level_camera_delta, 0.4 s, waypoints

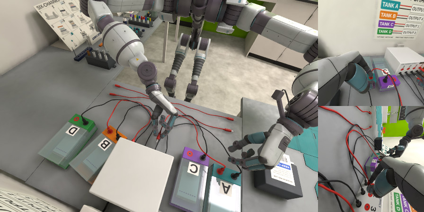R 27 553 293, -26 58 -77, 95 0 -32, 0, tips 21 45 153, 25 72 154, 9 55 79. L 277 490 187, -55 82 15, 26 -1 97, 5, tips 21 -40 153, 24 -76 155, 8 -54 93. Base. Camera 632, 3 78 62, 100 -4 0

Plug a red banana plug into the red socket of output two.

R494501471500502501501t500506498i501494499m500499501 L500499501500500500501t500500500i500500500m500500500 B500500500
